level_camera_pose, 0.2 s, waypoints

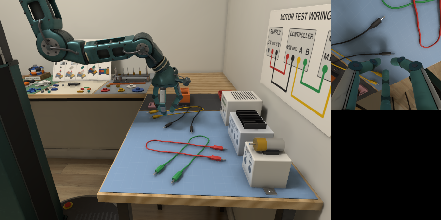R -8 298 711, 0 100 0, -94 0 -34, 27, tips 0 -22 153, 19 11 152, -19 11 153. Base. Camera 364, -1 39 92, 100 3 0
R498575428500600500406500466027t500500500i500500500m500500500 B500500500

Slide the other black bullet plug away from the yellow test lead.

R499577426500600500406500466028t500499500
